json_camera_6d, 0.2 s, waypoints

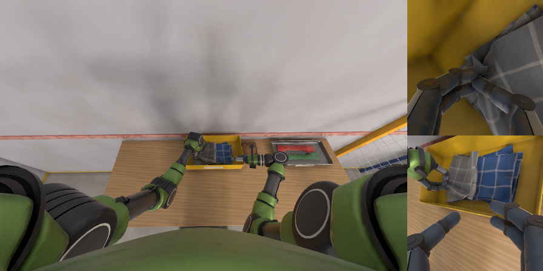R 204 141 837, -53 8 84, 85 5 53, 40, tips 0 -29 146, 12 28 147, -12 28 147. L -47 149 993, -21 71 67, 68 -39 62, 0, tips 0 5 142, 12 -6 144, -12 -6 144. Base. Head 0 58. Camera 978, 0 -53 -85
{"right": {"position": [0.204, 0.141, 0.837], "rotation": [-0.002, -0.996, 0.093, 0.848, 0.047, 0.528], "gripper": 0.040, "thumb": [0.000, -0.029, 0.146], "index": [0.012, 0.028, 0.147], "middle": [-0.012, 0.028, 0.147]}, "left": {"position": [-0.047, 0.149, 0.993], "rotation": [-0.705, -0.584, 0.401, 0.678, -0.391, 0.623], "gripper": 0.000, "thumb": [0.000, 0.005, 0.142], "index": [0.012, -0.006, 0.144], "middle": [-0.012, -0.006, 0.144]}, "base": [0.000, 0.000, 0.000], "head": [-0.001, 1.014]}

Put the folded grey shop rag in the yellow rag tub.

{"right": {"position": [0.204, 0.141, 0.836], "rotation": [-0.003, -0.996, 0.094, 0.844, 0.048, 0.534], "gripper": 0.040, "thumb": [0.000, -0.029, 0.146], "index": [0.012, 0.028, 0.147], "middle": [-0.012, 0.028, 0.147]}, "left": {"position": [-0.051, 0.163, 0.994], "rotation": [-0.696, -0.587, 0.413, 0.684, -0.369, 0.629], "gripper": 0.000, "thumb": [0.000, -0.015, 0.129], "index": [0.012, 0.012, 0.135], "middle": [-0.012, 0.011, 0.135]}, "base": [0.000, 0.000, 0.000], "head": [-0.001, 1.013]}
